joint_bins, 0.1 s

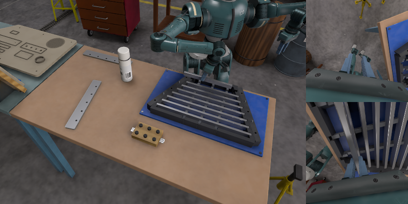R joints 93 50 -90 119 -84 103 15, 364 -213 116, -12 -17 -98, 82 -57 0, 11. L joints 123 65 -101 129 112 -96 86, 325 246 209, 0 0 -100, 38 -92 -1, 28. Torso joints 468. Base. Camera 1193 -654 936, -65 12 -75, 18 98 0

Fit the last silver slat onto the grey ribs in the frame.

126 119 126 127 127 125 136 0 128 128 128 128 128 128 128 65 128 128 128 128
